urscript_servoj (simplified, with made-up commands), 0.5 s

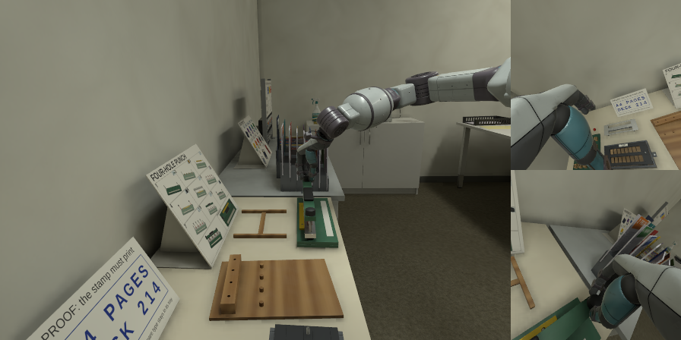R joints 64 87 -51 113 45 -85 103, 584 -642 118, 2 -2 -100, 32 -95 3, 19, tips 16 38 153, 34 77 154, 8 76 154. L joints 136 41 -71 99 76 -103 61, 724 149 590, 0 0 -100, -99 -12 0, 119, tips 22 14 152, 30 -130 154, 6 -130 154. Torso joints 449. Camera 868 541 479, -7 -96 -26, -100 8 -4
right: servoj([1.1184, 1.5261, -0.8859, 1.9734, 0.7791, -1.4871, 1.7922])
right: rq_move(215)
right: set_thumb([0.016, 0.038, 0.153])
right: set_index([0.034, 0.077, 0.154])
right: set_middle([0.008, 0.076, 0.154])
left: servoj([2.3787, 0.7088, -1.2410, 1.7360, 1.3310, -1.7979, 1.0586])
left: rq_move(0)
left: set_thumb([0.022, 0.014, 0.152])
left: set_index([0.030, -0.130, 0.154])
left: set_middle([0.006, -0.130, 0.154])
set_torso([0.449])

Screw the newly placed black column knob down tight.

right: servoj([1.1193, 1.5228, -0.8850, 1.9714, 0.7784, -1.4942, 1.8003])
right: rq_move(192)
right: set_thumb([0.017, 0.030, 0.153])
right: set_index([0.034, 0.085, 0.154])
right: set_middle([0.008, 0.084, 0.155])
